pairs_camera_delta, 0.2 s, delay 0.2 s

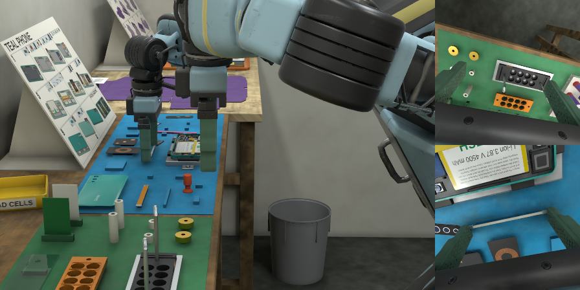R -148 7 1542, 0 96 29, -3 29 -96, 105. L -12 5 988, 0 95 30, 0 30 -95, 110. Base. Camera 477, 0 -96 -29

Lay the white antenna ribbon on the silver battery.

R: position x=+36 y=-20 z=-6 grip=-2 | base forward=+0 left=+0 turn_left=+0.0
